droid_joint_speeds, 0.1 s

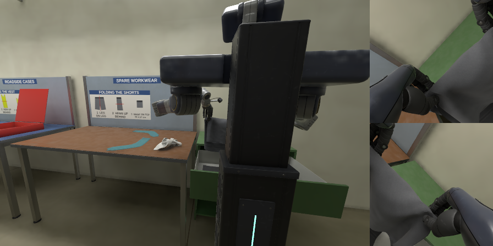R joints 33 74 -66 97 43 -82 41, 583 -105 1036, 17 0 -99, 97 19 16, 0, tips 22 44 122, 21 60 127, 4 54 125, -12 48 122, -28 50 109. L joints 34 83 -74 94 51 -73 42, 594 94 1036, 17 0 -99, -95 26 -16, 2, tips 17 -39 124, 22 -57 127, 2 -55 126, -13 -49 123, -28 -49 110. Torso joints 560. Base. Camera -482 131 1199, 97 14 -18, 14 -99 1

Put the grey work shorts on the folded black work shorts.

[0.07, -0.28, -0.23, 0.02, -0.39, 0.32, 0.04, 1.00, 0.000, 0.000, 0.000, 0.000, 0.000, 0.000, 0.000, 0.000, 0.000, 0.000, 0.000, 0.000, 0.000, 0.000, 0.000, 0.05, -0.23, -0.25, 0.00, -0.40, 0.34, 0.12, 1.00, 0.000, 0.000, 0.000, 0.000, 0.000, 0.000, 0.000, 0.000, 0.000, 0.000, 0.000, 0.000, 0.000, 0.000, 0.000, -0.002, 0.000, 0.000, 0.00]
